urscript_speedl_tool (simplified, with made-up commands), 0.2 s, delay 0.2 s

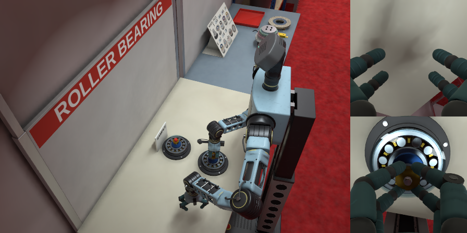R 140 1421 1045, 0 100 1, 11 -1 99, 6, tips 20 -11 129, 19 11 130, -19 11 130, -19 -13 130. L 16 1416 738, 0 100 0, 99 0 12, 59, tips 19 38 120, 19 -38 120, -19 -38 120, -19 38 120. Base. Camera 1499, -4 72 69, 100 5 0

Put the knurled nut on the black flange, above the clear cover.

right: speedl(in_tool([-0.002, 0.000, 0.000, 0.01, -0.01, 0.63]), a=5)
right: rq_move(255)
right: set_thumb([0.000, 0.000, 0.000])
right: set_index([0.000, 0.000, 0.000])
right: set_middle([0.000, 0.000, 0.000])
right: set_ring([0.000, 0.000, 0.000])
left: speedl(in_tool([0.000, 0.000, 0.000, 0.00, 0.00, 0.00]), a=5)
left: rq_move(118)
left: set_thumb([0.000, 0.000, 0.000])
left: set_index([0.000, 0.000, 0.000])
left: set_middle([0.000, 0.000, 0.000])
left: set_ring([0.000, 0.000, 0.000])
set_base([0.000, 0.000, 0.00])
